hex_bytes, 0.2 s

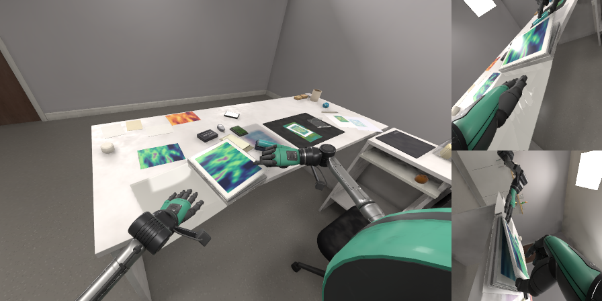R 180 424 500, -61 66 44, -79 -46 -39, 30, tips 14 14 124, 15 76 126, 6 43 74, -10 40 66, -21 39 60. L -79 524 300, 2 99 13, -14 13 -98, 30, tips 56 -104 74, 27 -143 98, 3 -154 101, -18 -143 100, -39 -122 87. Camera 499, 6 60 80, 99 -10 0

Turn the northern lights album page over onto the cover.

73891C70C7518E6903C8780481E7FC8008008008008008008008008008008008008017FF800800800800B788008008008017F37F38008008007F57D27C7800800800
